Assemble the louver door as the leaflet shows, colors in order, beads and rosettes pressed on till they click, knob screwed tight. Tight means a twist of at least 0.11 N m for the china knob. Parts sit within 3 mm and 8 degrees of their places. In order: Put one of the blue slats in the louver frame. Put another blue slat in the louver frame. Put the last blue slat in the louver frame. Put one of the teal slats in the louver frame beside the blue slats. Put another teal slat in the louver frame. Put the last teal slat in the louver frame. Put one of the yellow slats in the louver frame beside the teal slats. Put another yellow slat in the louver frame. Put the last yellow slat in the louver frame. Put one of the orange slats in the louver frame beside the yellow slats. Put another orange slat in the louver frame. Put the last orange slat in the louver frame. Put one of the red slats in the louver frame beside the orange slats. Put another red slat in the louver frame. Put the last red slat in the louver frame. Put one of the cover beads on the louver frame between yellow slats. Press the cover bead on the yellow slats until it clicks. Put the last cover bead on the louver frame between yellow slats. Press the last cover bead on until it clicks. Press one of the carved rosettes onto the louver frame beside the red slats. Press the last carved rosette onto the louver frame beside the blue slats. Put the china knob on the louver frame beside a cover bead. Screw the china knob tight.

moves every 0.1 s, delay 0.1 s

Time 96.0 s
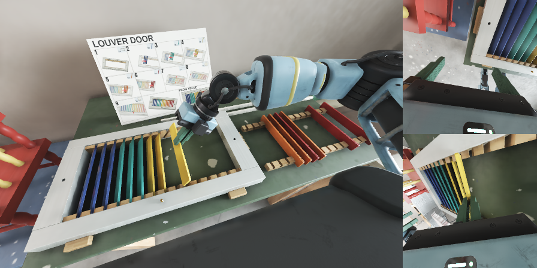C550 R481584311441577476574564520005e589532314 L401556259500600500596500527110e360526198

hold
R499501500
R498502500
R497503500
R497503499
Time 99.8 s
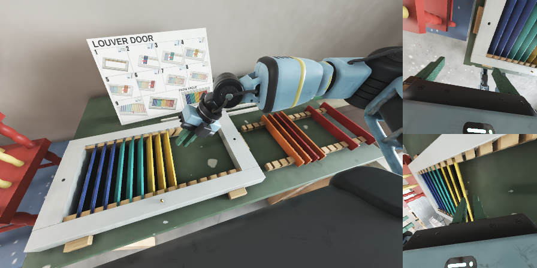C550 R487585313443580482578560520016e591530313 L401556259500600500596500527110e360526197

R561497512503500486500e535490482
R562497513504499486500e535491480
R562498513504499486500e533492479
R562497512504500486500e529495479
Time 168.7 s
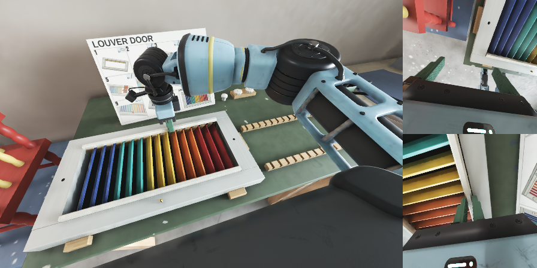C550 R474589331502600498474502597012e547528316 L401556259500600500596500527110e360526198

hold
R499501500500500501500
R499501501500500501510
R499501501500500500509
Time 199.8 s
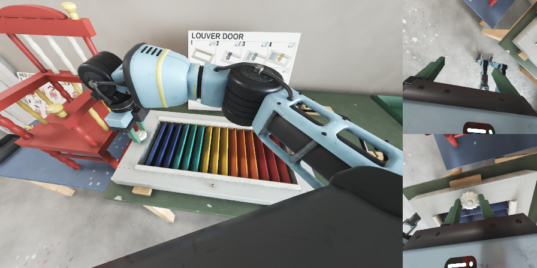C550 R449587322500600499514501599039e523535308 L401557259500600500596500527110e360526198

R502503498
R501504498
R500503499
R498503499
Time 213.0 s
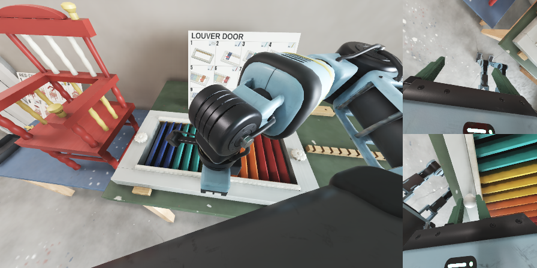C550 R508582281501600498514501599028e575529317 L401557259500600500596500527110e360526198

R500500500
hold
hold
hold
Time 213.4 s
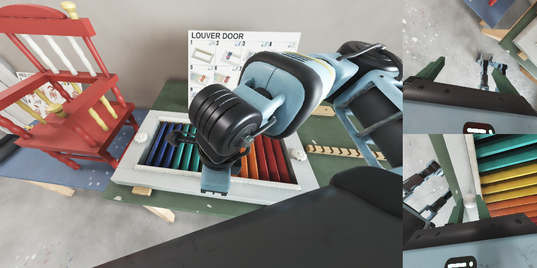C550 R508582281501600498514501599028e575529317 L401556259500600500596500527110e360526198

hold
hold
hold
R501501500
R501502500
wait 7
R500503500
hold
R501503500
hold
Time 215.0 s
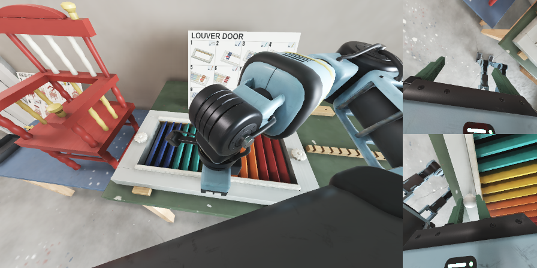C550 R508582281501600499514501599028e575529317 L401557259500600500596500527110e360526198

hold
R500503499
hold
R500503500
R499503501
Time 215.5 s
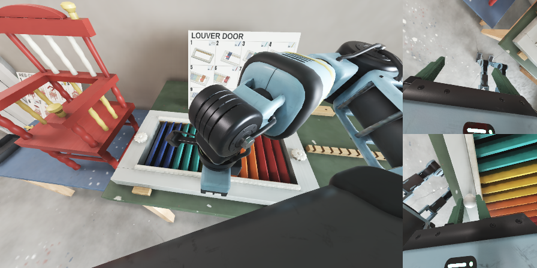C550 R508582281501600499514501599028e575529317 L401556259500600500596500527110e360526198

R500503501
hold
R501503502
hold
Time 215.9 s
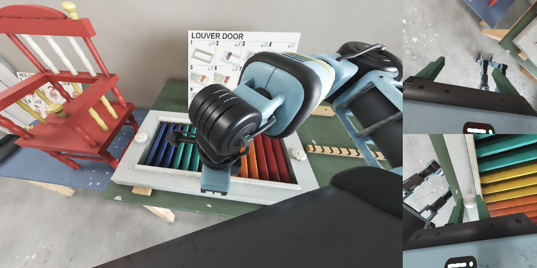C550 R508582281501600498514502599028e576530317 L401556259500600500596500527110e360526198

R502502501
R502503500
R502503500
hold
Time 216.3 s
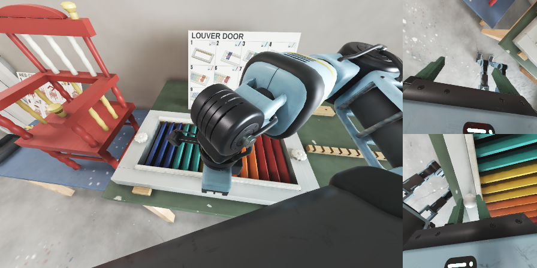C550 R508582281501600498514501599028e576530317 L401557259500600500596500527110e360526198

R501503498
hold
R500503498
R499503498
hold
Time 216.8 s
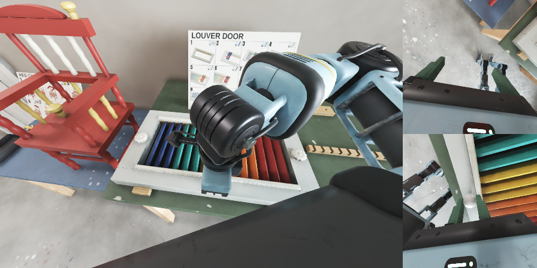C550 R508582281501600499514501599028e575529317 L401556259500600500596500527110e360526198

R499501500
R499501500
hold
R500502501
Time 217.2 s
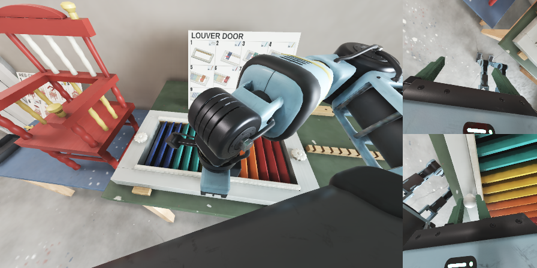C550 R508582280502600499514501599028e574530317 L401556259500600500596500527110e360526198

R500503501500500500500
R500503500500500499500
R500502500
R500502500
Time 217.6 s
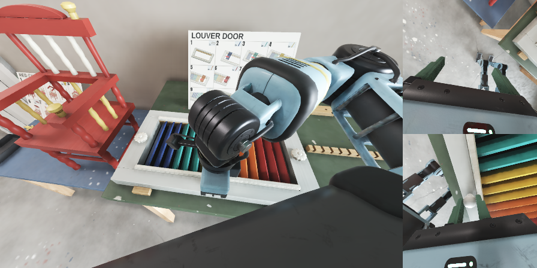C550 R508584280502600499514501599028e574531317 L401556259500600500596500527110e360526198

R500503500
R500504500
R500505500500500499500
R501504500
R501504500500500499500
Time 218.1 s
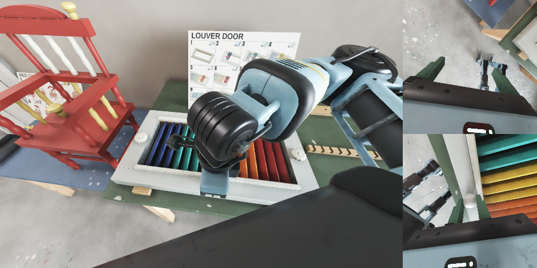C550 R508584280503600499514501599028e574531318 L401556259500600500596500527110e360526198

R501503500
hold
hold
R500500500500500500500
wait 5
R500501500500502500500
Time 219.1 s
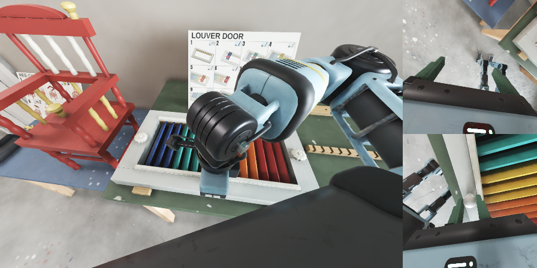C550 R508584280503600499514501599028e574531317 L401556259500600500596500527110e360526198

R500501500500510500500
R500501500500520500500
R500501500501533500500
R500501500501543500500
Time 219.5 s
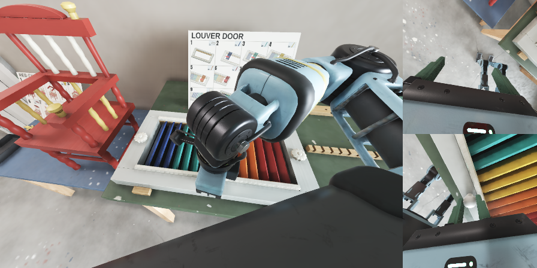C550 R508584280503600498542500591028e574530317 L401556259500600500596500527110e360526198

R500501500502547500500e499492499
R500501500502548499500
R500501500502548499500
R500501500502548499500
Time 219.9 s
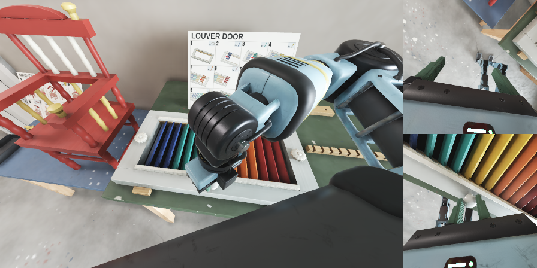C550 R508584280502600498588499548028e575529317 L401557259500600500596500527110e360526198

R500501500502547499500e497491499
R500501500502547498500
R500501500501547498500
R500501500501545499500
